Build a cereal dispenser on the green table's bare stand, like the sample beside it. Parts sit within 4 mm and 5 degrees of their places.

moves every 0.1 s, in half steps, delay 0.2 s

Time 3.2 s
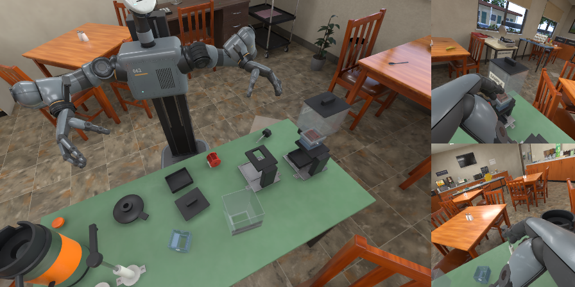C550 R400617348576562480473502404096t517487622i529606624m506607625r482607621e303623427 L540626415502567426400501498096t517513622i529394624m506393625r482393621e532646522

hold
R500496500 L500496500
R500484500e500484500 L500484500e500484500
R500466500e500466500 L500466500e500466500
R501454502e500456500 L500454500e502456499
R501448502e501456497 L499450503e505454496
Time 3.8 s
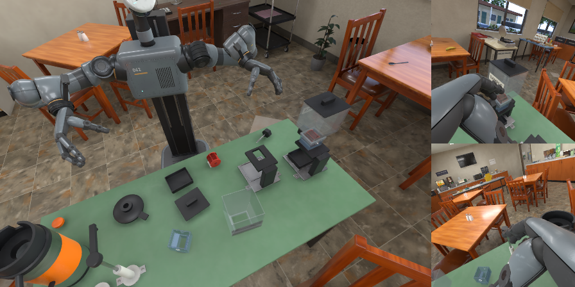C550 R400614347576562480473502404096t517487622i529606624m506607625r482607621e303622427 L540624415502567426400501498096t517513622i529394624m506393625r482393621e532644522

R500456500e501460497 L500456500e503460497
R499460498e500462500 L500460500e499462498
R500460500e500460500 L500458500e500460500
R498462501e499460503 L500462500e499460503
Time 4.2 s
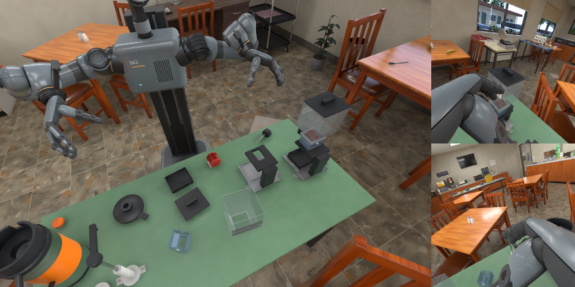C550 R400604348576562480473502404096t517487622i529606624m506607625r482607621e304612427 L540614415502567426400501498096t517513622i529394624m506393625r482393621e533635521

R498460501e500460500 L500460500e500458500
R500460500e500460500 L500460500e500460500
R502468499e499462503 L500468500e495464504
R500484500e497474505 L500484500e492478507
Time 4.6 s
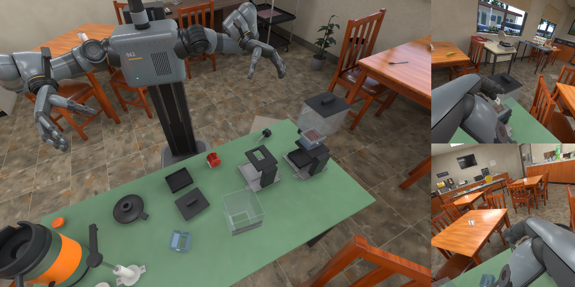C550 R400596348576562480473502404096t517487622i529606624m506607625r482607621e304604427 L540606415502567426400501498096t517513622i529394624m506393625r482393621e533626521

hold
hold
R500500500
hold
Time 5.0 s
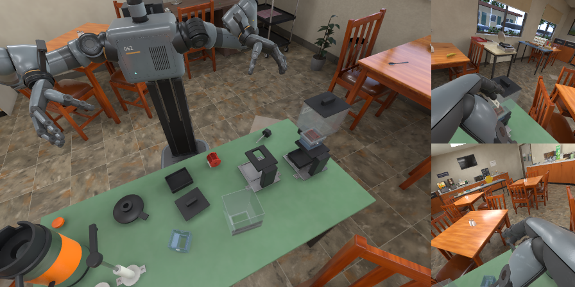C550 R400592348576562480473502404096t517487622i529606624m506607625r482607621e303598427 L540602415502567426400501498096t517513622i529394624m506393625r482393621e532621522

hold
B501500505
B503500518
R502500499 B505500535
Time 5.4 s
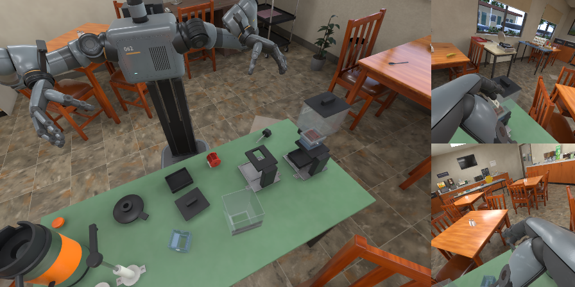C550 R400592348576562480473502404096t517487622i529606624m506607625r482607621e303598427 L540602415502567426400501498096t517513622i529394624m506393625r482393621e532621522

L504502501 B507500551
R508500497 B509501562
B511501569
L501500502 B511501572
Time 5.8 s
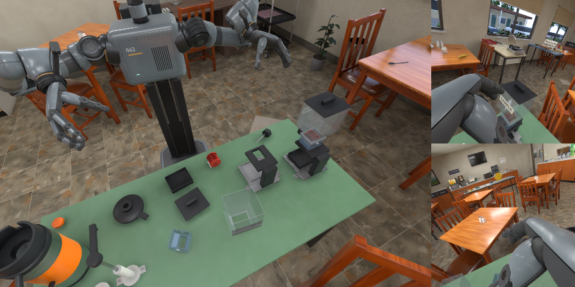C550 R417592344577562488484502401096t517487622i529606623m506607625r482607621e310598416 L549602428511567426401501487096t517513622i529394624m506393625r482393621e530621530

R500500500 B511501569
B510501565
B509501556
L500498500 B507500543
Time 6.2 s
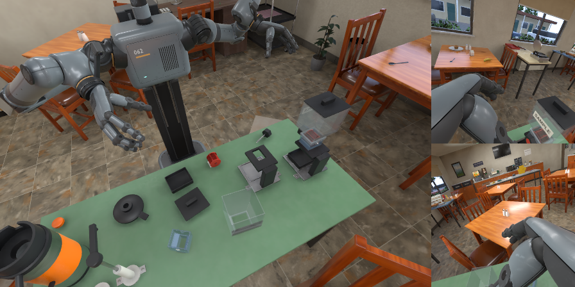C550 R451592343578562505505502400096t517487622i529606623m506607625r482607621e331598391 L562602453526567430406501466096t517513622i529394623m506393625r482393621e521621549

R498498501 B504500527
L497498499 B502500512
R491498499 L495498497
hold
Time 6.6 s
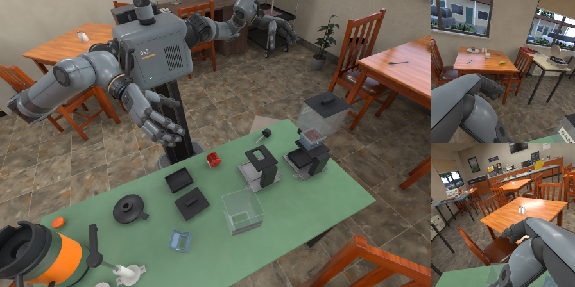C550 R468592346577563514516502401096t517487622i529606623m506607625r482607621e346598377 L567602467533567433410501456096t517513622i529394623m506393625r482393621e513621560

hold
hold
hold
hold
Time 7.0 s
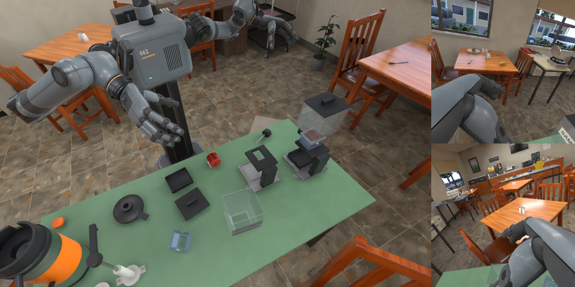C550 R468592346577562514516502401096t517487622i529606624m506607625r482607621e346598377 L566602467534567434410501456096t517513622i529394623m506393625r482393621e513621560

hold
hold
Rr500499500
Rr502482501
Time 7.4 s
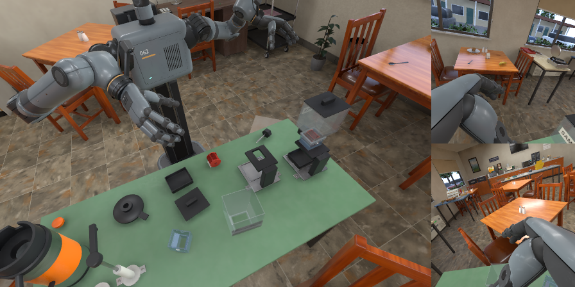C550 R468592346577562514516502401096t517487622i529606623m506607625r482607621e346598377 L566602467534567434410501456096t517513622i529394623m506393625r482393621e513621560

Rr504452490
Rr505437462
Rr503454450
hold
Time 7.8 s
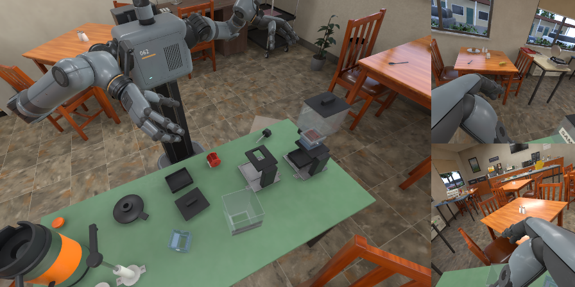C550 R468592346577562514516502401096t517487622i529606623m506607625r484587622e346598377 L566602467534567434410501456096t517513622i529394623m506393625r482393621e513621560

Rr500497479
Rr500500492
Rt500502501i500498501m500498500r500500495
R499508496509502495500t500503501i500499500
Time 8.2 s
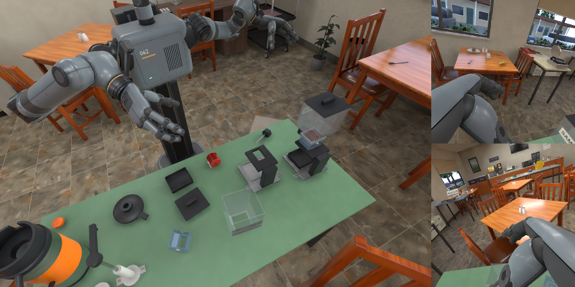C550 R468592346577562514516502401096t517487622i529606623m506607625r487540570e347598377 L566602467534567434410501456096t517513622i529394623m506393625r482393621e513621560

R497520491522504490500t500515504i500493502m500493501r500500497
R493532485535506486500t500503501i500497501m500496500r500499500
R491540480544508481500t500510502i499493502m500493500r500500499
R491546480549510477500t500495499i500501500m500500499r500500501
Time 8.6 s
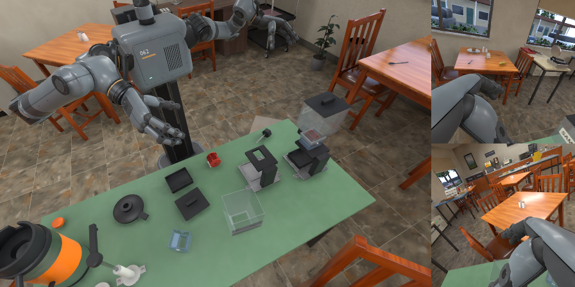C550 R468595345580557519515512402091t517494624i529602625m506603625r487541566e346600377 L566602467534567434410501456096t517513622i529394623m506393625r482393621e513621560

R491548480551512476500t500496499
R492546482551514475500m500503500
R492546484551516475500
R493546485551518476500
